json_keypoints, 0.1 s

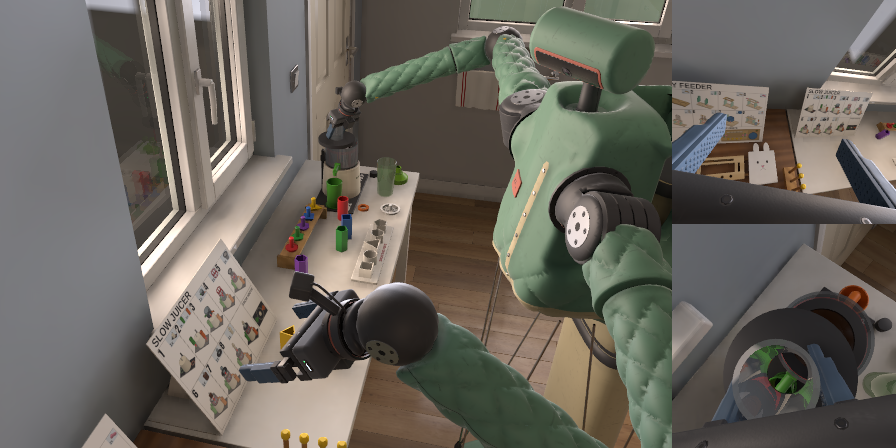R 522 -910 275, 28 -41 -87, -82 -57 0, 47. L 662 546 656, 66 -49 -57, -54 -84 10, 110. Base. Camera 614 1144 1230, -4 -83 -55, -100 4 1
{"right": {"points": [488.1, -860.2, 378.5, 549.7, -890.6, 274.5, 494.7, -928.6, 274.6]}, "left": {"points": [582.3, 605.4, 724.1, 626.4, 491.8, 662.4, 696.7, 600.4, 649.8]}, "base": [0.0, 0.0, 0.000]}

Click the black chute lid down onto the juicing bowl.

{"right": {"points": [484.1, -869.8, 383.6, 541.1, -903.5, 279.6, 494.2, -935.4, 279.7]}, "left": {"points": [582.3, 605.7, 723.8, 626.3, 492.1, 662.3, 696.8, 600.6, 649.7]}}
